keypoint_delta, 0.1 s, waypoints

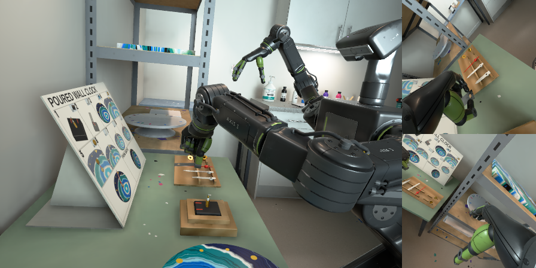R 206 31 1157, 0 100 0, -100 0 -5, 96, tips 15 -12 123, 21 106 124, 4 106 125, -13 107 122, -28 104 102. L 8 263 703, -16 99 -3, 9 -2 -100, 10, tips 18 -29 107, 18 -64 108, 6 -45 63, -10 -43 56, -22 -42 51. Base. Camera 1181, 2 24 97, 100 -9 0

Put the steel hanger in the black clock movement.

R500499500500501501500501501 L496500489498500509500499488t500496498i501505498m500500500r500500500l500500500 B500500500
